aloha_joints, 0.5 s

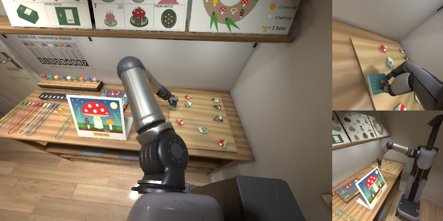R joints 128 52 -60 92 -27 -23 112, 55 -619 65, 0 0 -100, -92 -40 0, 1, tips 13 30 105, 13 49 106, 6 38 54, -8 36 48. Torso joints 837. Base. Head -85 52. Camera 54 -77 683, 5 -61 -79, -100 -9 0
[2.229, 0.906, -1.052, 1.602, -0.471, -0.403, 1.959, 0.01, 0.013, 0.030, 0.105, 0.013, 0.049, 0.106, 0.006, 0.038, 0.054, -0.008, 0.036, 0.048, 0.837, 0.000, 0.000, 0.000, -1.484, 0.909]

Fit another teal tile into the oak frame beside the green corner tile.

[2.229, 0.906, -1.052, 1.603, -0.471, -0.403, 1.959, 0.00, 0.014, 0.038, 0.103, 0.014, 0.042, 0.103, 0.006, 0.038, 0.054, -0.008, 0.036, 0.048, 0.837, 0.135, -0.010, -0.001, -1.483, 0.909]
